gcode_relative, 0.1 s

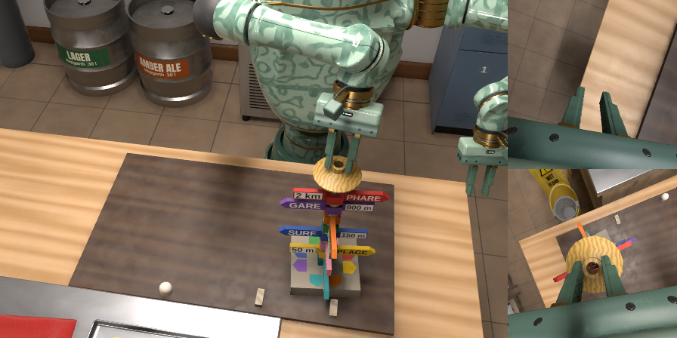R 586 -81 1142, 31 -13 -94, -39 -92 0, 27. L 492 280 916, 34 -5 -94, -14 -99 0, 24. Base. Camera 1270 -294 1890, -67 6 -74, 9 100 -1

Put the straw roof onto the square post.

T1 G91 G1 X-0.4 Y0.2 Z-2.7 A0.0 B0.0 C0.0 S20.8
